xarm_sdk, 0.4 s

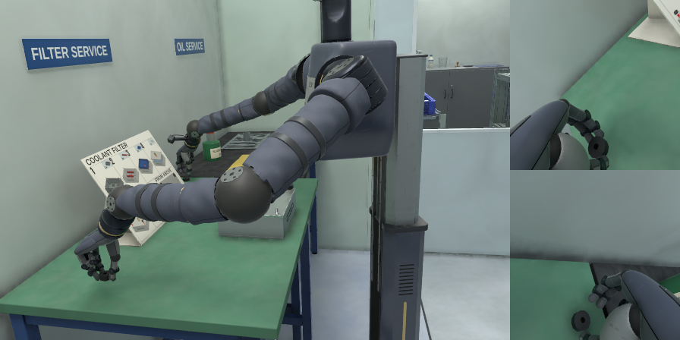R 545 -686 895, 0 0 -100, 55 -84 0, 40, tips 15 20 124, 23 75 125, 6 74 125, -10 40 66, -21 39 59. L 641 172 906, 1 0 -100, -90 44 -1, 21, tips 15 -27 124, 23 -64 126, 5 -64 125, -10 -43 56, -22 -42 51. Base. Camera 306 1074 1396, -3 -96 -28, -100 5 -6
right.set_servo_cartesian([545.2, -685.8, 894.6, -179.9, 0.2, 33.3])
right.set_gripper_position(350)
right.move_thumb(14.7, 19.8, 124.1)
right.move_index(23.4, 74.7, 125.0)
right.move_middle(6.4, 74.1, 124.9)
right.move_ring(-9.9, 39.9, 65.6)
right.move_little(-21.0, 39.0, 59.5)
left.set_servo_cartesian([641.1, 171.5, 905.6, -179.6, 0.0, -115.8])
left.set_gripper_position(190)
left.move_thumb(14.6, -27.4, 124.2)
left.move_index(23.4, -63.8, 125.6)
left.move_middle(5.4, -63.9, 125.5)
left.move_ring(-10.1, -43.4, 55.7)
left.move_little(-22.0, -41.6, 50.5)
base.move(0.0, 0.0, 0.0)

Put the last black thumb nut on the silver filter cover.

right.set_servo_cartesian([546.6, -684.5, 883.0, -180.2, -0.2, 33.3])
right.move_thumb(14.9, 19.6, 124.1)
right.move_middle(6.3, 73.2, 124.8)
right.move_ring(-10.0, 40.0, 65.8)
right.move_little(-21.5, 39.0, 59.0)
left.set_gripper_position(57)
left.move_thumb(15.5, -47.3, 118.2)
left.move_index(21.8, -53.3, 122.5)
left.move_middle(5.3, -53.4, 121.4)
left.move_ring(-10.2, -43.6, 55.6)
left.move_little(-21.7, -41.6, 50.5)
base.move(0.1, 0.0, 0.0)
